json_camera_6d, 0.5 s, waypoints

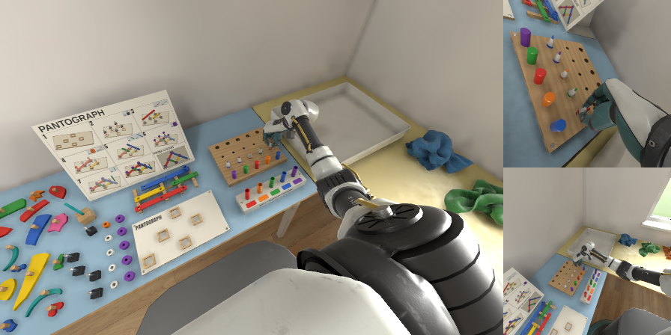R 84 -104 860, -1 57 82, -92 -33 22, 1, tips 15 34 124, 16 57 125, 7 43 72, -10 40 64, -21 40 58. Base. Head -29 54. Camera 702, 1 -57 -82
{"arm": {"position": [0.084, -0.104, 0.860], "rotation": [-0.392, 0.751, -0.531, -0.920, -0.327, 0.217], "gripper": 0.001, "thumb": [0.015, 0.034, 0.124], "index": [0.016, 0.057, 0.125], "middle": [0.007, 0.043, 0.072], "ring": [-0.010, 0.040, 0.064], "little": [-0.021, 0.040, 0.058]}, "base": [0.000, 0.000, 0.000], "head": [-0.503, 0.934]}

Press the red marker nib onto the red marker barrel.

{"arm": {"position": [0.056, -0.078, 0.773], "rotation": [-0.183, 0.805, -0.564, -0.983, -0.156, 0.096], "gripper": 0.000, "thumb": [0.016, 0.044, 0.121], "index": [0.018, 0.048, 0.122], "middle": [0.007, 0.043, 0.067], "ring": [-0.010, 0.040, 0.059], "little": [-0.021, 0.040, 0.054]}, "base": [0.000, 0.000, 0.000], "head": [-0.503, 0.932]}
